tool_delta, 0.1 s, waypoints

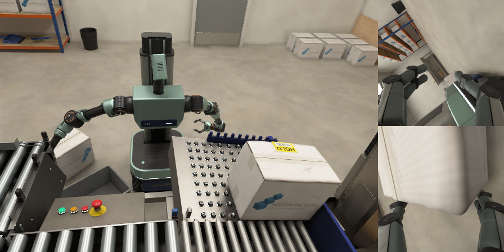R -924 1406 1258, -37 78 51, 61 61 -51, 126, tips 0 -75 145, 12 74 147, -12 74 146. L 151 1428 1824, -92 23 31, -1 78 -62, 52, tips 0 35 145, 12 -34 147, -12 -34 147. Camera 1613, 4 62 79, 100 -7 0

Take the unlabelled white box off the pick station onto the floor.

R539479524500512508500t500499500i500500499m500499499 L500500500499499500501t500500500i500500500m500500500
